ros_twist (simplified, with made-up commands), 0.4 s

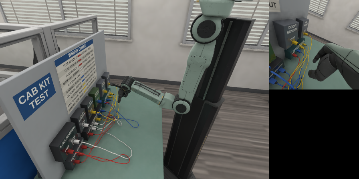R 205 -454 158, 19 -20 -96, -76 -66 -1, 20, tips 19 29 149, 20 83 150, 8 53 89, -13 48 79. Base. Camera 741 291 816, -58 -62 -53, -75 66 4

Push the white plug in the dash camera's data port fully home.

twist: {linear: {x: -0.030, y: -0.020, z: -0.043}, angular: {x: 0.05, y: 0.04, z: -0.01}}
gripper: {position: 0.020}
thumb: {thumb_x: 0.000, thumb_y: 0.000, thumb_z: 0.000}
index: {index_x: 0.000, index_y: 0.000, index_z: 0.000}
middle: {middle_x: 0.000, middle_y: 0.000, middle_z: 0.000}
ring: {ring_x: 0.000, ring_y: 0.000, ring_z: 0.000}
cmd_vel: {linear: {x: 0.000, y: 0.000}, angular: {z: 0.000}}
